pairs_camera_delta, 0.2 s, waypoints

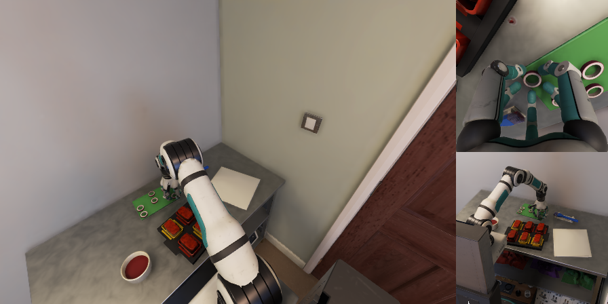R -308 240 1043, 0 79 62, -69 -45 57, 44, tips 0 -30 147, 29 -9 147, 17 24 147, -18 24 146, -28 -9 147. Base. Camera 866, 0 -78 -62

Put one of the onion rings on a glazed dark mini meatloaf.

position x=+0 y=+7 z=+5 rotation rx=+0.1 ry=+0.0 rz=+0.0 grip=-10 thumb thumb_x=+0 thumb_y=+6 thumb_z=+0 index index_x=-5 index_y=+1 index_z=+0 middle middle_x=-3 middle_y=-5 middle_z=+0 ring ring_x=+2 ring_y=-3 ring_z=+1 little little_x=+6 little_y=+2 little_z=+0 | base forward=+0 left=+0 turn_left=+0.0
